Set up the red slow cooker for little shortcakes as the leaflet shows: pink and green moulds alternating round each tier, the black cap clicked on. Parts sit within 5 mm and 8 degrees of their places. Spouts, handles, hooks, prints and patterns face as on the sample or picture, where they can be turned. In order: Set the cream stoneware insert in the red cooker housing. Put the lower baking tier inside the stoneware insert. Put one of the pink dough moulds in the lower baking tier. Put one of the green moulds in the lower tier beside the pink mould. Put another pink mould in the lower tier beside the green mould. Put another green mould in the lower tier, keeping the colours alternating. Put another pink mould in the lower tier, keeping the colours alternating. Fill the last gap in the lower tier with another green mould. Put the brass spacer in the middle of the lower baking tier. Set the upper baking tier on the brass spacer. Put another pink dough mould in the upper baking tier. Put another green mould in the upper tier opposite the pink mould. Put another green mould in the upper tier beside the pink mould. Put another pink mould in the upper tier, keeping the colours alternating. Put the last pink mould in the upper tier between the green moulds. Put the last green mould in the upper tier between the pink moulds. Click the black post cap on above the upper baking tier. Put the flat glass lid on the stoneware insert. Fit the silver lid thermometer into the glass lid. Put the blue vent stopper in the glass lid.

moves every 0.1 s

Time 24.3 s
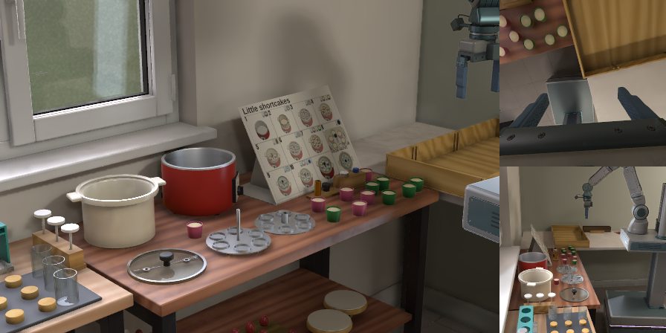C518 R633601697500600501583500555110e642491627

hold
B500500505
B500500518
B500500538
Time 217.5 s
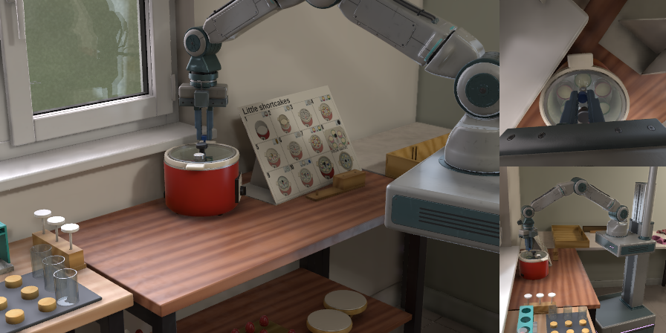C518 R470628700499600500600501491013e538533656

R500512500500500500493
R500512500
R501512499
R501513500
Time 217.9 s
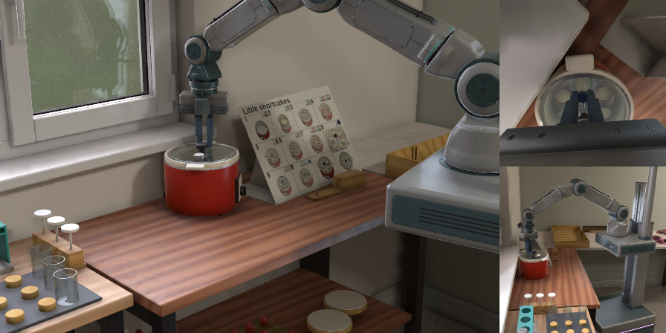C518 R470633700499600500600501491013e537536656

R501514499
R502517499500500500500
R503521499
R503522499
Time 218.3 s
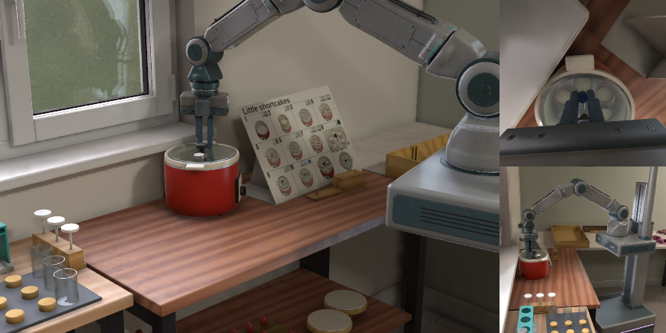C518 R470633700497600501600503492013e537536656

R503523499
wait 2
R503517499
R502511500
R501506500
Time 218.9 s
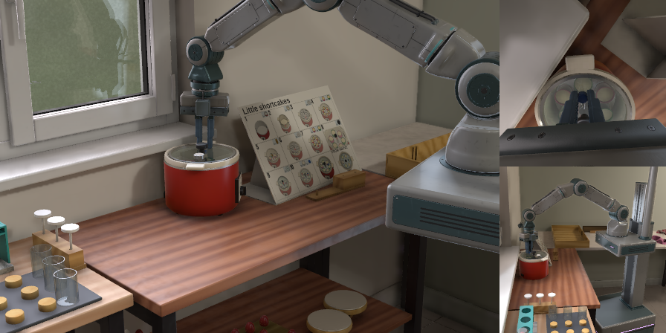C518 R470633700497600501600503492013e537535656

R500501501499500498511
hold
R500499501
hold
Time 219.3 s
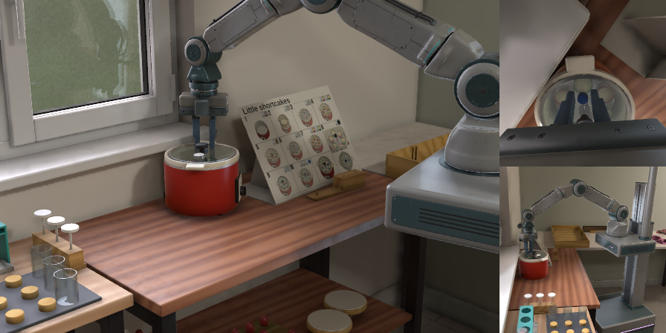C518 R470633700499600500600501492024e537536656

hold
R500500499
hold
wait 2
R500493500
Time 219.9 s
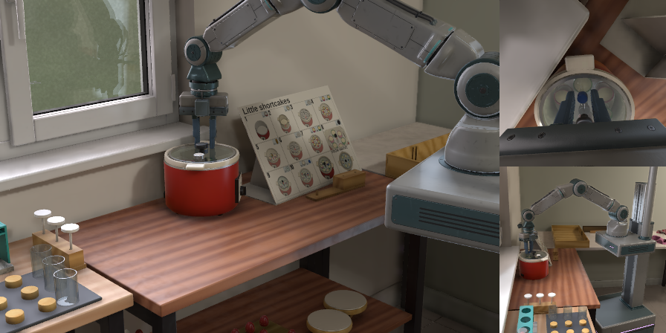C518 R470633700499600500600501492024e537536656

R501486500
R505474498
R511467494500500500540
R523462487500500500540
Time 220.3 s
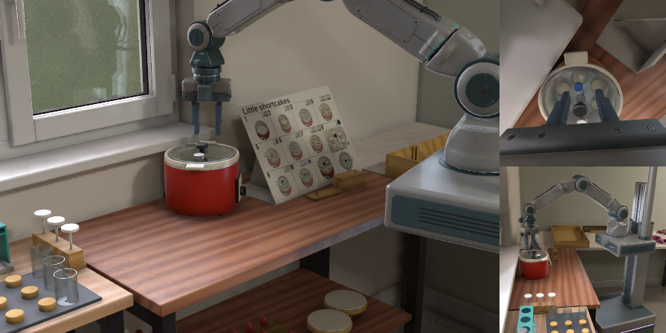C518 R473622698499600500600501491055e540530654

R533465481500500500530
R538471479
R535478481
R526487486
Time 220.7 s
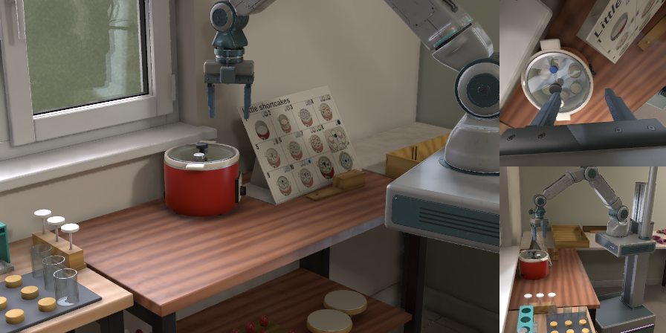C518 R487612690498600500600502491070e551513647

R516493491
R507498496
hold
hold
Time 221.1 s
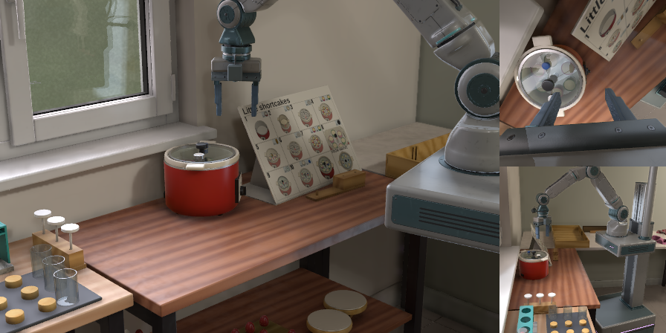C518 R490610689498600500600501491070e554509646

R500500500
hold
hold
hold
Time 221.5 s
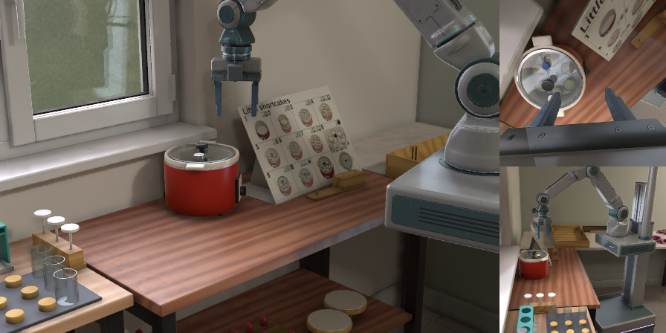C518 R490610689499600500600501491070e554509646

hold
hold
hold
hold
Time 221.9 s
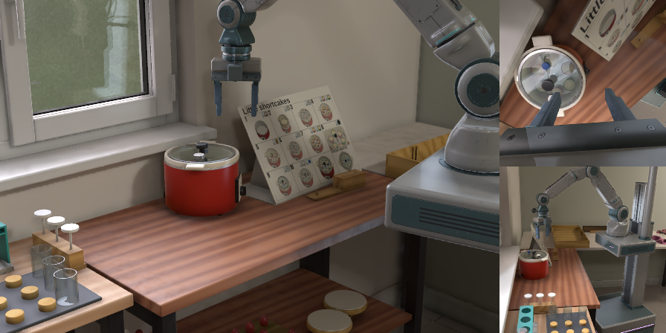C518 R490610689499600500600501491070e554509646

done
